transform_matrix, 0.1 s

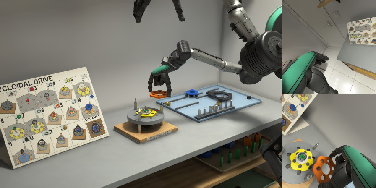R 499 -366 955, 0 0 -100, 76 -65 1, 55, tips 15 -1 124, 15 94 125, 6 44 66, -10 41 59, -22 41 54. L 540 188 1366, 0 1 -100, -100 0 0, 96, tips 15 12 123, 21 -106 124, 4 -106 125, -13 -107 122, -28 -104 102. Base. Camera 624 1385 1572, -2 -94 -34, -100 3 0
right matrix: 0.649 0.760 0.005 0.499 0.760 -0.649 -0.004 -0.366 0.000 0.007 -1.000 0.955; gripper: 0.055; thumb: 0.015 -0.001 0.124; index: 0.015 0.094 0.125; middle: 0.006 0.044 0.066; ring: -0.010 0.041 0.059; little: -0.022 0.041 0.054
left matrix: 0.000 -1.000 0.000 0.540 -1.000 0.000 0.006 0.188 -0.006 0.000 -1.000 1.366; gripper: 0.096; thumb: 0.015 0.012 0.123; index: 0.021 -0.106 0.124; middle: 0.004 -0.106 0.125; ring: -0.013 -0.107 0.122; little: -0.028 -0.104 0.102
base: 0.000 0.000 0.000

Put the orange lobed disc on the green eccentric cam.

right matrix: 0.515 0.857 0.014 0.531 0.857 -0.515 -0.003 -0.339 0.005 0.014 -1.000 0.955; gripper: 0.040; thumb: 0.015 0.008 0.125; index: 0.015 0.086 0.126; little: -0.021 0.041 0.054
